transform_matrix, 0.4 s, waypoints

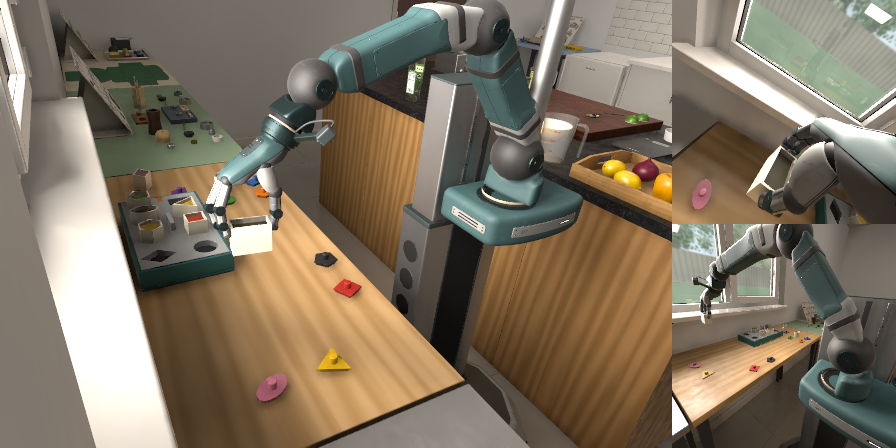R 142 -664 269, 17 -2 -99, -13 -99 0, 57, tips 15 10 124, 23 82 125, 6 81 125. Base. Camera 779 -871 643, -76 43 -48, 47 88 5
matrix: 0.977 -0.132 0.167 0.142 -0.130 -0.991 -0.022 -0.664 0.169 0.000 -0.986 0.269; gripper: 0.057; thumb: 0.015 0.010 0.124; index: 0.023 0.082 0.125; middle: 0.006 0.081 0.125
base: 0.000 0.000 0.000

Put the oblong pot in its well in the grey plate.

matrix: 0.977 -0.130 0.169 0.142 -0.129 -0.991 -0.022 -0.664 0.171 0.000 -0.985 0.269; gripper: 0.042; thumb: 0.016 0.026 0.123; index: 0.023 0.073 0.124; middle: 0.007 0.072 0.124
base: -0.027 0.000 0.005
